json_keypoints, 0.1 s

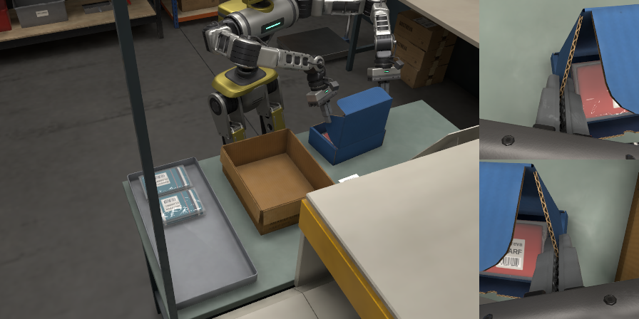R 469 -49 189, 45 5 -89, 10 -100 -1, 3. L 522 202 190, 39 -23 -89, -50 -86 0, 3. Base. Camera 1296 -1187 1200, -57 49 -66, 65 76 0
{"right": {"points": [415.4, -55.5, 295.9, 467.8, -38.0, 188.8, 470.1, -60.4, 188.6]}, "left": {"points": [476.0, 229.1, 296.9, 516.8, 192.1, 189.7, 528.2, 211.5, 189.7]}, "base": [0.0, 0.0, 0.000]}

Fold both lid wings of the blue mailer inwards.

{"right": {"points": [416.2, -32.6, 296.4, 470.3, -25.6, 188.8, 467.9, -49.0, 188.7]}, "left": {"points": [467.5, 208.4, 297.3, 513.8, 179.3, 189.8, 521.4, 201.7, 189.6]}, "base": [0.0, -0.1, 0.000]}
